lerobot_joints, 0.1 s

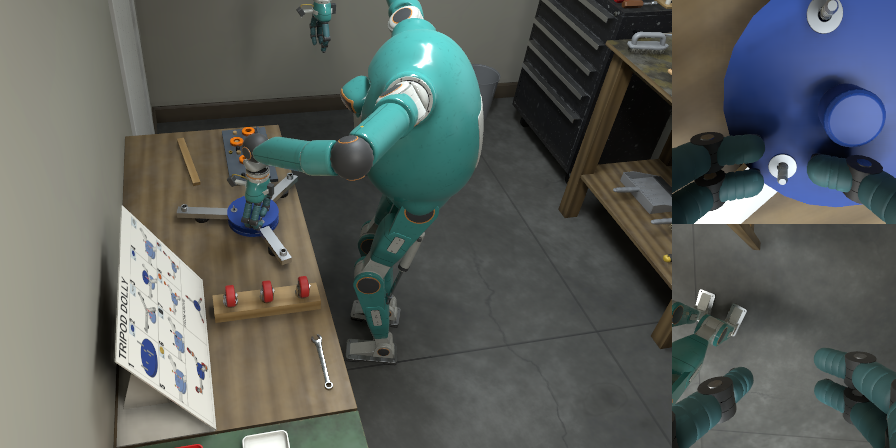R joints 70 97 -41 131 -69 96 -62, 307 -310 210, 0 0 -100, 47 -88 0, 40, tips 0 -29 145, 12 28 146, -12 28 146. L joints 62 96 -70 116 -89 70 -66, 361 408 35, 0 1 -100, -21 -98 -1, 24, tips 0 22 130, 12 -19 130, -12 -19 131. Torso joints 482. Base. Camera 46 1694 1187, 6 -75 -66, -99 -13 5
{"right_j1.pos": 70.5, "right_j2.pos": 96.7, "right_j3.pos": -40.9, "right_j4.pos": 131.0, "right_j5.pos": -68.7, "right_j6.pos": 95.6, "right_j7.pos": -62.1, "right_grip.pos": 31, "right_thumb_x.pos": 0.0, "right_thumb_y.pos": -29.0, "right_thumb_z.pos": 145.3, "right_index_x.pos": 11.5, "right_index_y.pos": 27.7, "right_index_z.pos": 146.5, "right_middle_x.pos": -11.5, "right_middle_y.pos": 27.7, "right_middle_z.pos": 146.3, "left_j1.pos": 62.4, "left_j2.pos": 95.6, "left_j3.pos": -69.6, "left_j4.pos": 116.1, "left_j5.pos": -89.3, "left_j6.pos": 70.0, "left_j7.pos": -65.5, "left_grip.pos": 19, "left_thumb_x.pos": 0.0, "left_thumb_y.pos": 22.1, "left_thumb_z.pos": 129.7, "left_index_x.pos": 11.5, "left_index_y.pos": -19.0, "left_index_z.pos": 130.2, "left_middle_x.pos": -11.5, "left_middle_y.pos": -19.2, "left_middle_z.pos": 130.5, "t1.pos": 482.4, "forward.pos": 0.0, "left.pos": 0.0, "turn_left.pos": 0.0}

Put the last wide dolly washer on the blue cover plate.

{"right_j1.pos": 70.5, "right_j2.pos": 96.8, "right_j3.pos": -40.9, "right_j4.pos": 131.0, "right_j5.pos": -68.6, "right_j6.pos": 95.6, "right_j7.pos": -62.1, "right_grip.pos": 31, "right_thumb_x.pos": 0.0, "right_thumb_y.pos": -29.1, "right_thumb_z.pos": 145.2, "right_index_x.pos": 11.5, "right_index_y.pos": 27.5, "right_index_z.pos": 146.4, "right_middle_x.pos": -11.5, "right_middle_y.pos": 28.3, "right_middle_z.pos": 146.3, "left_j1.pos": 64.0, "left_j2.pos": 96.9, "left_j3.pos": -68.1, "left_j4.pos": 117.3, "left_j5.pos": -87.6, "left_j6.pos": 72.3, "left_j7.pos": -65.0, "left_grip.pos": 18, "left_thumb_x.pos": 0.0, "left_thumb_y.pos": 20.7, "left_thumb_z.pos": 129.3, "left_index_x.pos": 11.5, "left_index_y.pos": -19.4, "left_index_z.pos": 130.4, "left_middle_x.pos": -11.5, "left_middle_y.pos": -18.7, "left_middle_z.pos": 130.5, "t1.pos": 482.4, "forward.pos": 0.0, "left.pos": 0.0, "turn_left.pos": 0.0}
